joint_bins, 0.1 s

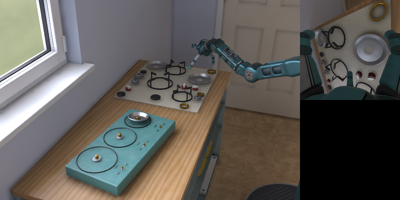R joints -15 55 60 -23 -43 -158, 801 136 138, 56 -1 -83, -83 3 -56, 148, tips 0 -96 146, 82 47 146, -81 47 147. Torso joints 508. Base. Camera -900 1290 1004, 78 -38 -49, -44 -90 -1

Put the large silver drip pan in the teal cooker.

128 128 128 128 128 128 255 128 128 128 128 128 128 128 128 128 128 128 128 128
